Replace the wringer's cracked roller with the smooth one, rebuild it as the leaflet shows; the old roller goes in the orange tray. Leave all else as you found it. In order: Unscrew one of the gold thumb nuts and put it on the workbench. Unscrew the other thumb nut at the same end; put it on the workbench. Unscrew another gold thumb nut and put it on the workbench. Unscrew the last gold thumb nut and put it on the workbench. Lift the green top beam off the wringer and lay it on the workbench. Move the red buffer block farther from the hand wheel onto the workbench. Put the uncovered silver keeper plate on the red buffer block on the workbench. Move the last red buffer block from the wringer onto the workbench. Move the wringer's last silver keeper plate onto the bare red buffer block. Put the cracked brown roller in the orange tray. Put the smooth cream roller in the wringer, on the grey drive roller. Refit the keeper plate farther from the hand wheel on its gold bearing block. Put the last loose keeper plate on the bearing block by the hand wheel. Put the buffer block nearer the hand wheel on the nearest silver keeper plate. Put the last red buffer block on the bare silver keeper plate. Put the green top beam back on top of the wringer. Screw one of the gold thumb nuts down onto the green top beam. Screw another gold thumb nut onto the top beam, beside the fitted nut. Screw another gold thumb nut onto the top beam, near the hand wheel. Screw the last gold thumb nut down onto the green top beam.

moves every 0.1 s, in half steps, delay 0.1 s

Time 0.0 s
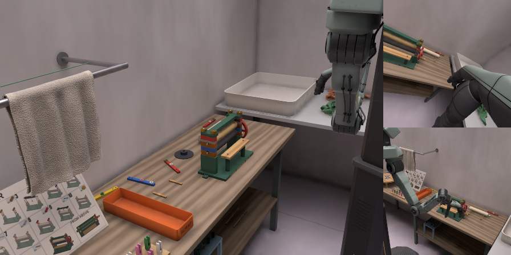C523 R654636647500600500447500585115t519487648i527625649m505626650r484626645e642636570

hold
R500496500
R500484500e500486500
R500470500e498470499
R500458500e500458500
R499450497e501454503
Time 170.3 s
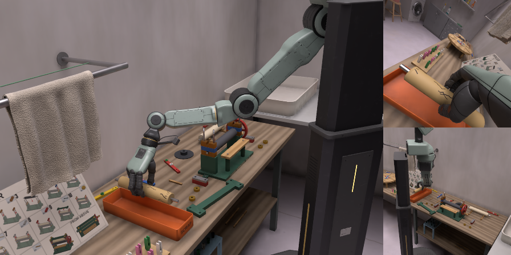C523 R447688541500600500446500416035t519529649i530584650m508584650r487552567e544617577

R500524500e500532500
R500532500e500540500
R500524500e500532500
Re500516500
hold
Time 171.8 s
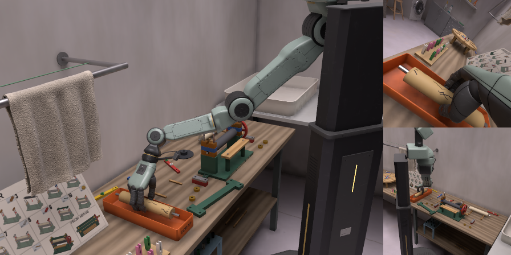C523 R447707541501600500446500416035t519529649i531583650m509584650r487552567e539619576

R500514500
R500506500
hold
hold
R502496501
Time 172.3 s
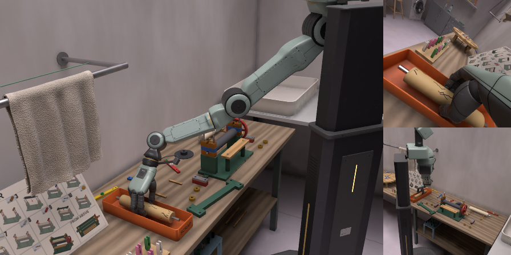C523 R446709541500600500446500416035t519529649i531583650m509584650r487552567e536616576

R502500501t505543483i497477493m499478491
Rt501516497i499492499m499492498
Rt500499500i500501500m499500500
Rm500501500
Rt500500499
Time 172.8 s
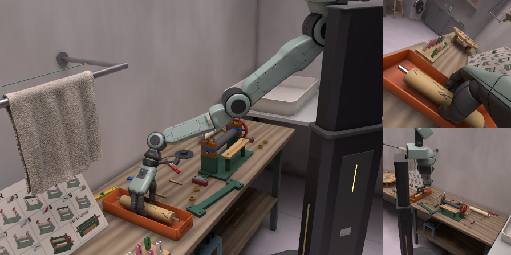C523 R446709541500600500446500416039t519527649i532585650m508585650r487552567e536616576

Ri500500499m500502499
Rt500498499i500502499m500503499
Rt500494500i500506500m500508500r500498503
Rt500493500m500509500r500497507
Rt501493501i499502501m500510501r500497508
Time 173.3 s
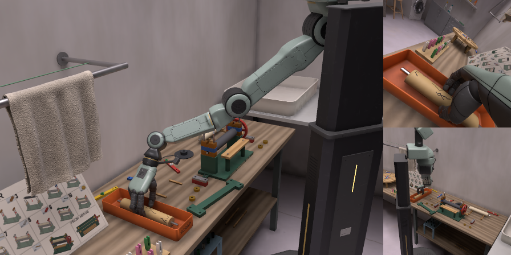C523 R447709541500600500446500416041t519528648i532590650m508586649r487550571e536616576

Rt501492501i499499500m500511501r500499507
Ri499498500m500512501r500500505
Rt501491501i500498500m500513501r500500503
Rt501490501m500513502
Rt500489501m500514502r500500501
Rt500488501
Rm500515502
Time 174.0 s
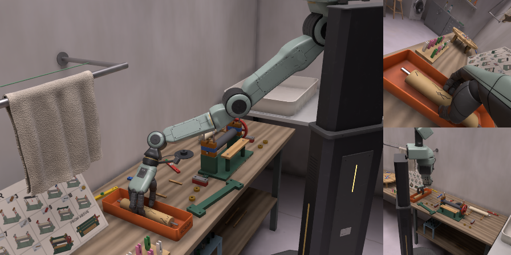C523 R447709541500600500446500416041t519528648i531588650m508588649r487549579e537616576

R501500498t500487501m500516502
R501480498t501486501
R501460498t500485501m500517502
R501456498
R502462501t500501500m500496500
R501476503t500507500m500489499
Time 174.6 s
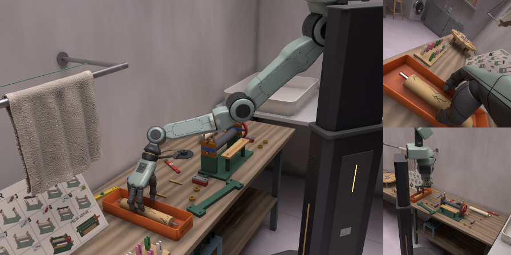C523 R446702541500600500446500416063t520515649i531588650m508604651r487549580e541621576

Rm500488499
Rt500505500m500494499
Rm500495500
Rt500510498i499495499m500495499r500500499
Rt499500500i500500499m500499500r500499500
